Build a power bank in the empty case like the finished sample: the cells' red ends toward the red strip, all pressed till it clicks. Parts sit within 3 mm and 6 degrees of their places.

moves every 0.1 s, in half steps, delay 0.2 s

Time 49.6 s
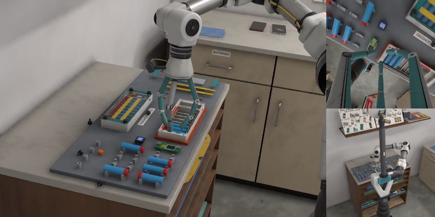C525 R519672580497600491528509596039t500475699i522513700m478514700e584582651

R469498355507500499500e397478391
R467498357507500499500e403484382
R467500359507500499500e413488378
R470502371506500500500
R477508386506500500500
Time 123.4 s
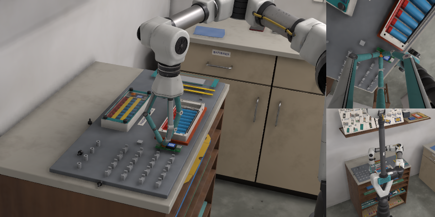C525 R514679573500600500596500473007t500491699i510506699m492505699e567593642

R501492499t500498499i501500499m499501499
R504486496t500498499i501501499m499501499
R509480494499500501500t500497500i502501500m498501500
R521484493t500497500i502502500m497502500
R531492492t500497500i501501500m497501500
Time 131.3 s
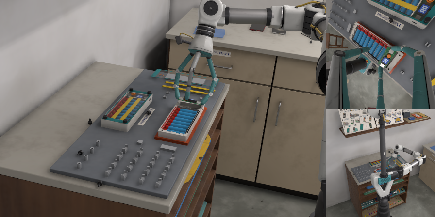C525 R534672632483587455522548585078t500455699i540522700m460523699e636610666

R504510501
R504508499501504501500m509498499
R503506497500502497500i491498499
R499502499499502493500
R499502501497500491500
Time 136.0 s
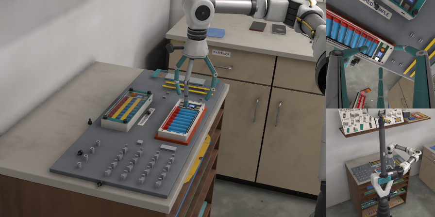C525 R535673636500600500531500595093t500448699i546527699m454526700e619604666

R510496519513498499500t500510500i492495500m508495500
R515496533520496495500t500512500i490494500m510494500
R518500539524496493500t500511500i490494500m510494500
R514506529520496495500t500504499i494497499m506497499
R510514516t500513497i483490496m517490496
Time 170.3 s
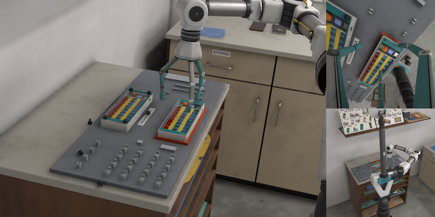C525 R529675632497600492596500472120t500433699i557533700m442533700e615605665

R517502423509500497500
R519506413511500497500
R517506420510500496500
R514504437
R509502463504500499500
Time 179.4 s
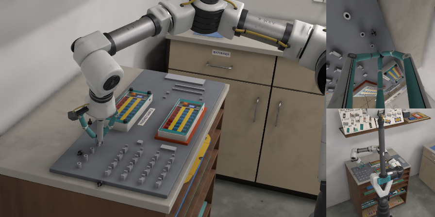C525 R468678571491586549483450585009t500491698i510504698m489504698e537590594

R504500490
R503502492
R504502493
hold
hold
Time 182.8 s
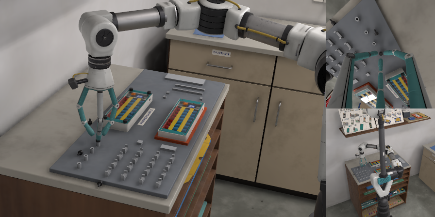C525 R468676572500600500481500598021t500483700i515509699m485509699e545598617

hold
hold
hold
hold
Rt500505500i496498500m504497500
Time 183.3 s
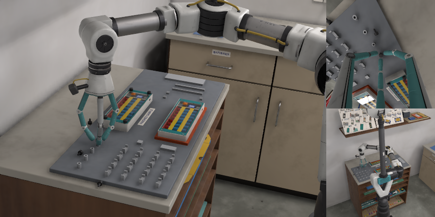C525 R469680572500600500481500598021t500483700i515509699m485509699e545600618

hold
Rt500505500i496498500m504497500
R501498499t500505500i496498500m505498500
Rt500505500i496498500m505498500
Rt500503498i496498498m504498498
Rt500508496i490494495m510494495
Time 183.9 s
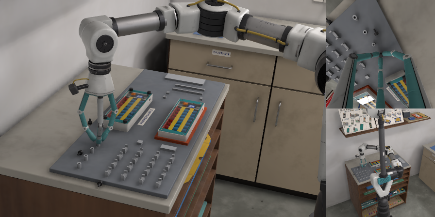C525 R469680572500600500481500598010t500490700i511506700m490506700e545600618

Rt500512494i484490492m516490492
R503488497t500513495i483490493m517490492
R503468497
R517450503i483491493
R541444513
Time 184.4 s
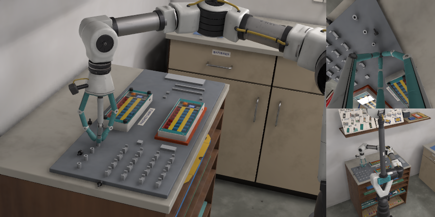C525 R469679572500600500481500598008t500491698i510506699m491505699e545600618

R574454528m517491493
R608472543499500499500
R632488550
R645494555e600488606
R642498552e599492594
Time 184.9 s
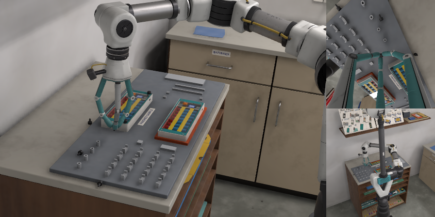C525 R482671577499600500481500598008t500491698i510506699m491505699e553595628

R632498548
R605506537
R570514524
R537518512
hold
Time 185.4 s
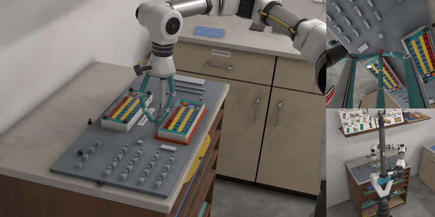C525 R510671588499600500481500598008t500492698i510506699m491505699e574593648

R504504499
hold
hold
Rt500511496i482492493m518491492
R501500499
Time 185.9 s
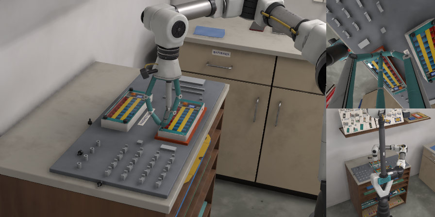C525 R513673589500600500481500598008t500492698i510506699m491505699e577595650

R501504499
R500510497
R501512496
R501512496
R503510497
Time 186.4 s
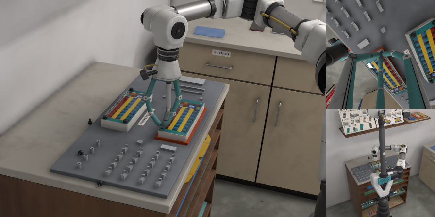C525 R513675589500600500481500598008t500491698i510506699m491505699e577595650

R501512499
R501514499
R501512499
hold
hold
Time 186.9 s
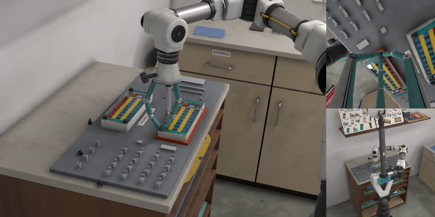C525 R513676589500600500481500598007t500492698i510506699m491505699e577596650

R501508499
hold
hold
R500498497
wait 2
R501500499t500510497i483490493m518492493
R501498499
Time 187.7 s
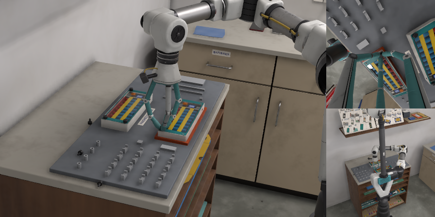C525 R513676589500600500481500598008t500492698i510506699m491505699e577596650

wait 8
Rt500506498i489495496m511495496
Rt500501500i498499500m502499500
Rt500499500i501500500m499500500
Rt500499500i501501500m499501500
Rt500498500i502501500m499501500
Rt500498500i502501500m498501500
hold
Rt500498500i500500499m499501500
R501496496t500498500i500501500m499501500
R500494497t500498500
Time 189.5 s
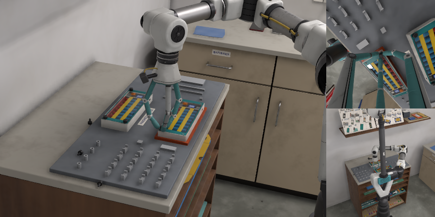C525 R513676589500600500481500598016t500487699i513507699m487507699e577596650

R500490497i501500501
R501484499t500499500
R501480499
Rt500499501
hold
hold
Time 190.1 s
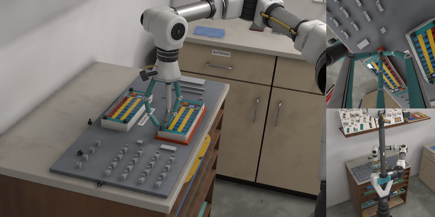C525 R513674589500600500481500598018t500485699i514508700m487507699e577596650

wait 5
R501494499
R501490499501500501500
R501490499
hold
hold
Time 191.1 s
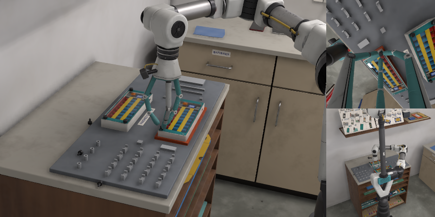C525 R513673589500600500481500598019t500484700i514508700m487507699e577595650

hold
Rt500506500i495498500m504498500
hold
Rt500506500i495497500m504498500
Rt500506500i496497500m504498500
Rt500506500i496497500m504498500
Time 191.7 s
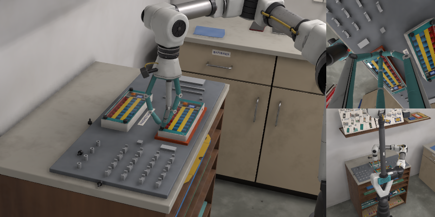C525 R513673589500600500481500598009t500489700i509506700m490506699e577595650

Rt500505500i495497500m504498500
R500500497m504498500
R500504497501500499500t500503499i498499499m501499500
R500508497t500507497i493496496m506496497
R501512499i493495497
R503510497t500507498
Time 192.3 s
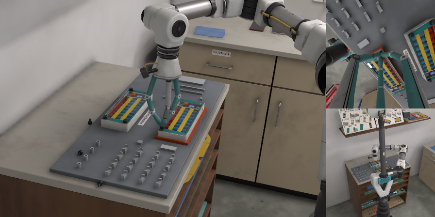C525 R513673589500600500481500598000t500495701i506504700m494504700e577595650

Rt500509497i491494496m508495496
Ri490493496m509494496
hold
hold
R503516500
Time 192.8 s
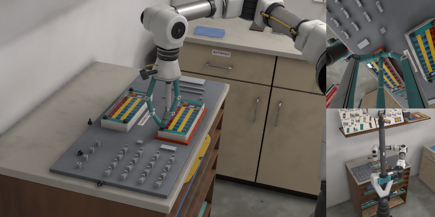C525 R513674589500600500481500598000t500496700i505504700m495504699e577595650

R503522500
R503522500
hold
R501506501
R500498500
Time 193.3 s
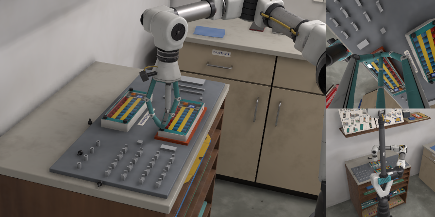C525 R513675589500600500481500598000t500496700i505504700m495504699e577596650

hold
hold
R503498500
hold
hold
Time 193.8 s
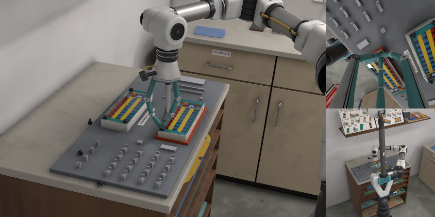C525 R513675589500600500481500598000t500496700i505503700m495503699e577596650

R499486496500506500500t500508497i492495496m507495497
R493478493500518500500t500499498i499499498m500499499
R478478483500544500500t500490499i507504499m493504500
R464486474500570500500t500487500i510505500m491505500e468488475
R447494465501600501500m492505501e454488464
R436498459501620501500e444490454
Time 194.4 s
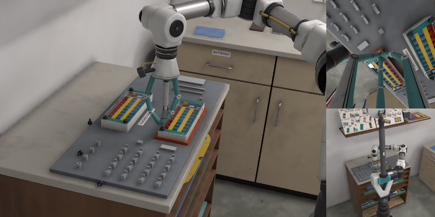C525 R512672589500600500491500600003t500492699i506504698m493504698e576595649

R431498455501632501500e443490449
R429498455501636501500e442494445
R429498455501638501500e446490444
R429498455500638503500
R429498455500638503500
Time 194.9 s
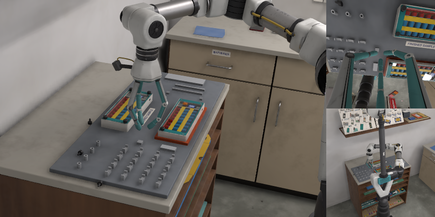C525 R498672580501600501571499570022t500482699i515509699m485509699e563592639

R430498453501638501500
R430498453501636501500
R430500453501636501500
R429498455501636501500
R430498456501638501500
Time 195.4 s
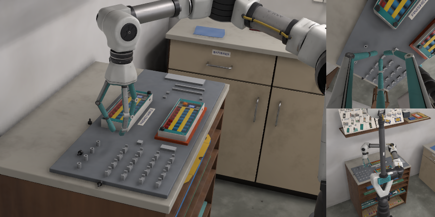C525 R482672571501600500596499473022t500482699i515509699m485509699e551591625

R430498456501638501500e456504417
R433500456503634503500e459506414
R438502459501620504500e467508423
R450510465500602503500
R466524477500570503500
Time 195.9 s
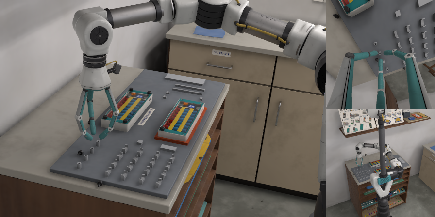C525 R466672562501600500526500403022t500482699i515509699m485509699e541591607

R480534486500542500500
R492528494501518501500
hold
hold
hold
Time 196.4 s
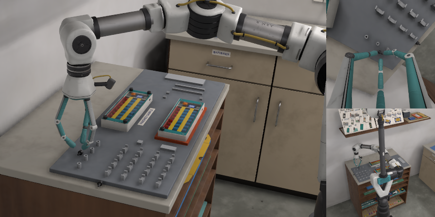C525 R458677557501600500474501403022t500482699i515509699m485509699e537595597

R503498497
R501500499
R506508509
R508518517497500500500
R510526516
R506528509
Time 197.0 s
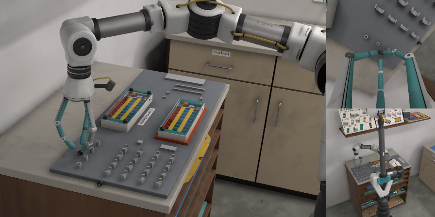C525 R458678558500600501474501403022t500482699i515509699m485509699e537595598

R503518500
hold
hold
hold
Rt500505500i496498500m504498500
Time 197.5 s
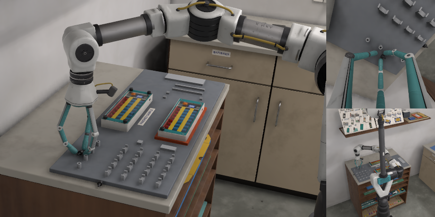C525 R459683560500600499474499403022t500482699i515509699m485509699e538598601

hold
Rt500501500i499499500m501499500
Rt500504499i494496498m506496498
R501488499t500504498i493496497m507496497
R503470497t500505499i493497498m507496498
R504454499508494500500
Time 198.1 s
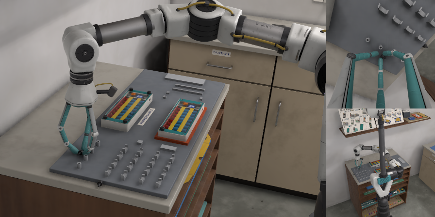C525 R459683560500600499474499403014t500487699i512506699m488506699e538598601

R507448499520482498500t500501500
R511458500537464495500t500496502i500503501m500503501
R518476502554448495500
R524490505566436500500t500497501i500503501
R528498506575430506500m501501500
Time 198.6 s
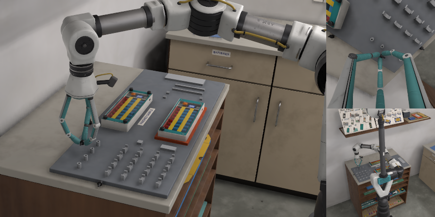C525 R459675561501600509484509402010t500490699i511505699m489505699e537592596

R531502509575428514500i499501500
R534506512573428521500i498500500
R538508519569428528500i498500499m502500499e516442473
R539510523566428537500e513462490
R536510523557430542500i498499499m502499499e506488506
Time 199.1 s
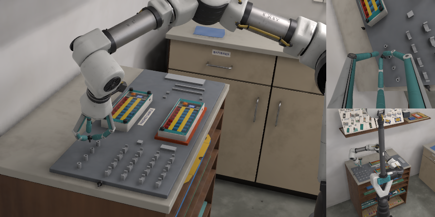C525 R463674566478581555528559424015t500487700i512508700m488507700e538579584

R532510522550434543500e496516513
R527512516537446539500e491526508
R520518509524462527500i497499499
R510516502512480516500m502499499
R504510499
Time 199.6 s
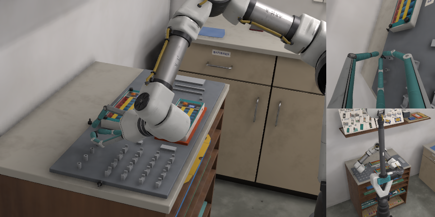C525 R468674572429541558531591474014t500487700i512507700m488507700e539576584

R501502499503498503500m503499499
hold
R501498499
hold
R500502497
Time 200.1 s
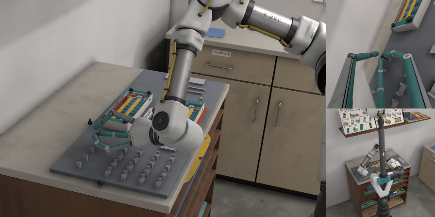C525 R468676572422532553527595482013t500487700i511507700m488507699e538578583

R500506497
R500510497i497499500
R503510497m503499500
R504508496i496499499e495522515
R506504494e495522524
R506502494m504499499e497520523
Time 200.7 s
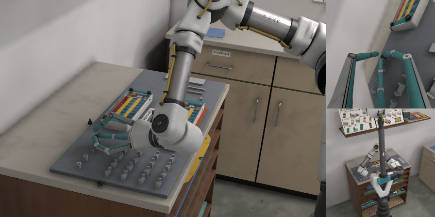C525 R468678572422532553527595482013t500487700i511506700m488506700e537580582

R504502493e497516511
R504500493
hold
hold
Rm504499498
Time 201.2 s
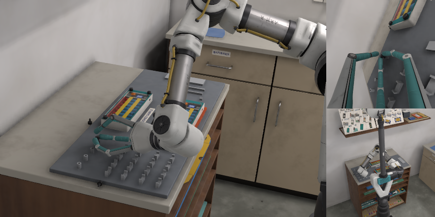C525 R469679571422532553527595482013t500487700i511506700m489506700e537584585

hold
Ri497501499m504499498
Rt500497500i499502499m501501499
Rt500496500i501504499m499502499
Rm499502499
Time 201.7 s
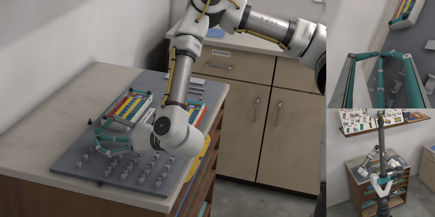C525 R469679571422532553527595482013t500487700i511506700m489506699e537584585

Ri501503499m499502500
Ri502500500m498501501
Ri502499501m498500501
R500494497
R501482499499500499500m499500500
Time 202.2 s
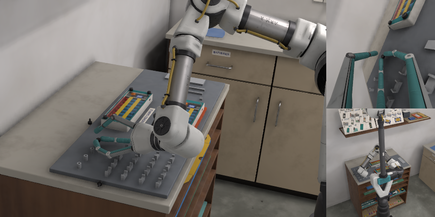C525 R469679571422532553527595482020t500483700i513510698m487509699e537584585

R500472500496500493500
R499470501488500481500
R496474504478500466500
R493480504467500451500e546450600
R491480506459500440500
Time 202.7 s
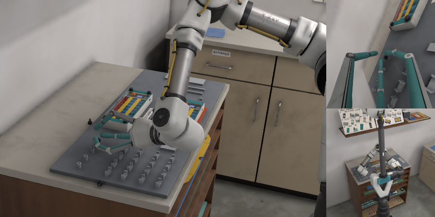C525 R469676571423537552531593480021t500483700i515509700m486509699e539580589

R489482505455500433500
R486484505453500431500
R481486507453500431500
R481488507452498433500
R484490507453498434500
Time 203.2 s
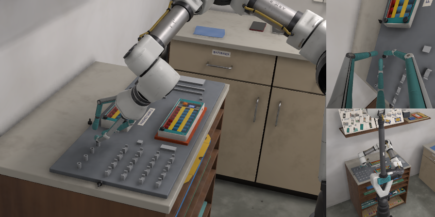C525 R469675572450579536565562456021t500483700i515509700m486509699e548574611

R487494507456498440500
R491500503467498454500
R494504500478498468500
hold
hold
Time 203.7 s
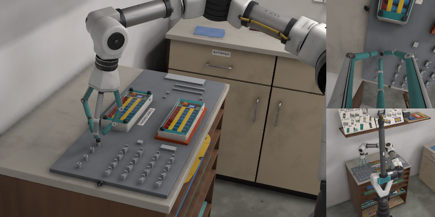C525 R468675572493600505582508444021t500483700i515509700m486509699e547589617

R503500497
R503500497500500500500
hold
hold
R503512497
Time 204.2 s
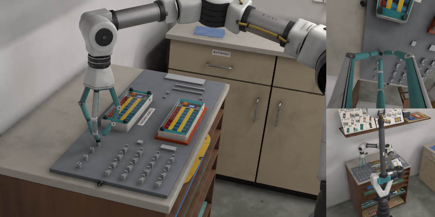C525 R468676572500600500583500444021t500483700i515509700m486509699e545592616

R503526497
R503526497
hold
R500500497501500501500
hold
